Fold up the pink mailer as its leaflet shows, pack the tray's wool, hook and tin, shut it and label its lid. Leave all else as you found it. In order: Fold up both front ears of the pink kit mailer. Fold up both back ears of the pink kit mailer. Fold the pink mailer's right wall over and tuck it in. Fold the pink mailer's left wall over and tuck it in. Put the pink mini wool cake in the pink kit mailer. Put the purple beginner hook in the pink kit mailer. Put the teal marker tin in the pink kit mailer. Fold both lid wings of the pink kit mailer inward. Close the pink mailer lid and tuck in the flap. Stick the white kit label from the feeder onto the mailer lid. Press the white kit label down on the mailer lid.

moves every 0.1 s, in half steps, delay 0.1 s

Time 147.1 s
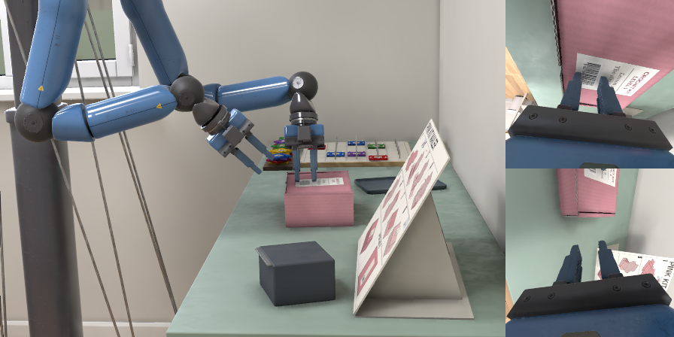C511 R507580698569571515569429515030e387549685 L530597738499593462600500496029e454548784

R500500500 L498452549499502493500
L493458585497500486518
L490462607495500483500
L491462617496500482509
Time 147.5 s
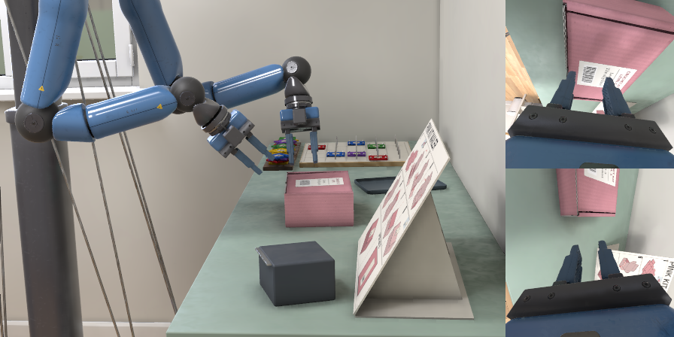C511 R507580698569571515569429515030e387549685 L529588754507591460599490496047e447551790

L492464619497500480500
L493466610496500482505
L494472592497500486500
L496480568499500490500
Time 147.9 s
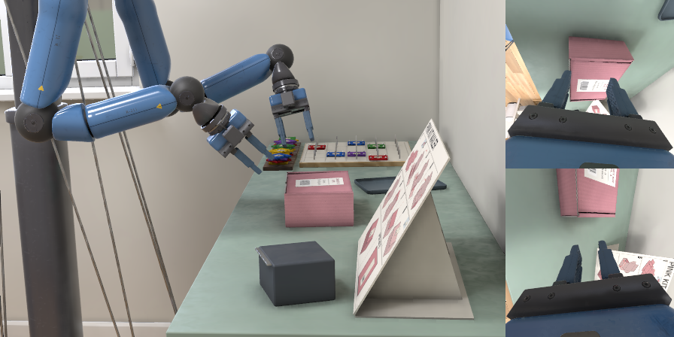C511 R507580698569571515569429516030e387549685 L527580778520588458597477496060e440553796

L498488535500500494500
hold
R500500500 L500500500
hold
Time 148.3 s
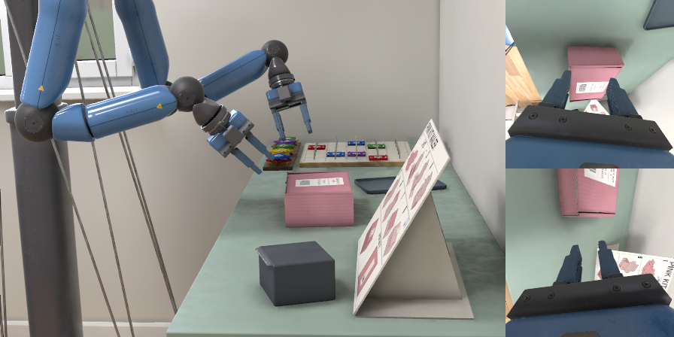C511 R507580698569571515569429516030e387549685 L527579782522588458597474496060e439553796

hold
hold
hold
hold
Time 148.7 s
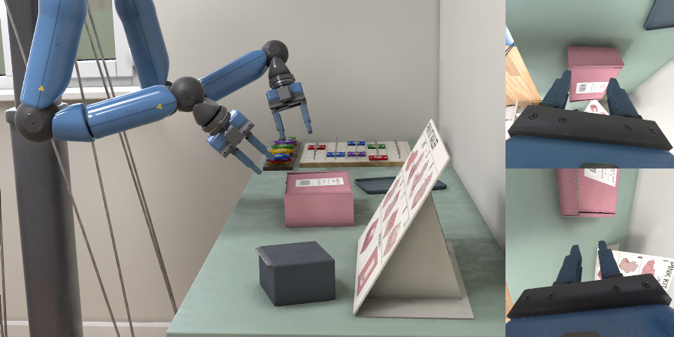C511 R507580698569571515569429516030e387549685 L527579782522588458597474496060e439553796

hold
hold
hold
hold
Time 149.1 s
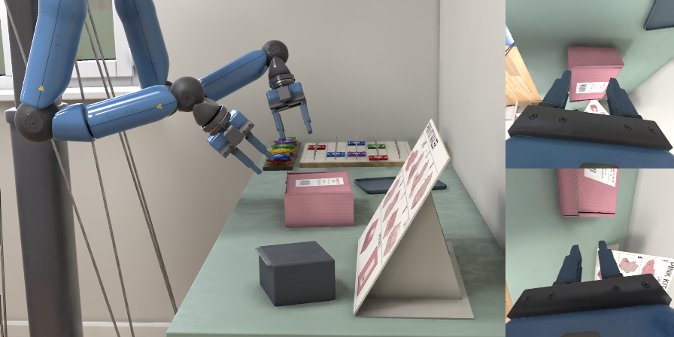C511 R507580698569571515569429516030e387549685 L527579782522588458597474496060e439553796

done
